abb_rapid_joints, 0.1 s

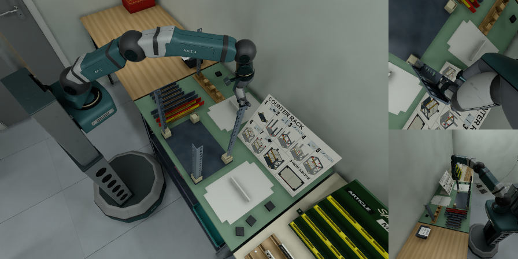R joints 53 51 44 73 -120, 447 -581 1224, -14 -68 -72, 40 62 -67, 0, tips 37 58 115, 21 43 117, 5 41 112. Torso joints 777. Base. Camera -94 -798 1908, 40 37 -84, 68 -73 0
MoveAbsJ [53.3,50.8,44.0,73.0,-120.1], vmax, fine, tool0;
g_MoveTo 0.0;
Set_thumb [36.6,57.6,115.0];
Set_index [20.6,42.9,116.5];
Set_middle [5.0,41.4,111.8];
Set_torso [776.8];
Set_base [0.0,0.0,0.0];

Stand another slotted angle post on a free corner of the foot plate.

MoveAbsJ [53.3,51.4,43.0,73.7,-120.1], vmax, fine, tool0;
Set_thumb [17.0,65.8,111.4];
Set_index [19.8,38.6,113.3];
Set_middle [4.6,41.0,112.1];
